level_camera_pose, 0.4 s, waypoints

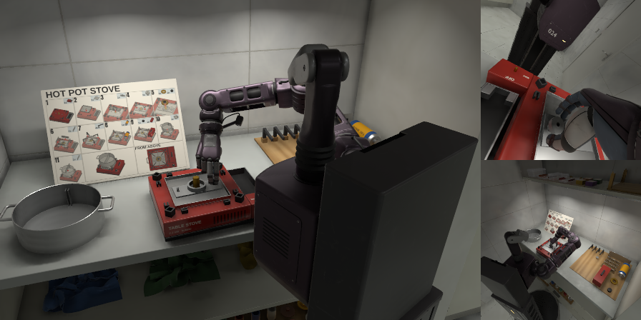R -68 552 939, 0 100 0, -4 0 -100, 34, tips 13 16 104, 19 63 105, 5 62 106, -8 34 56, -18 33 50. Base. Camera 643, 0 47 88, 100 -1 0
R483638485500600500496500400034t500500500i500500500m500500500r500500500l500500500 B500500500

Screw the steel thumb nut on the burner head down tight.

R483638485500600500496500400024t500505500i500495500m500494500
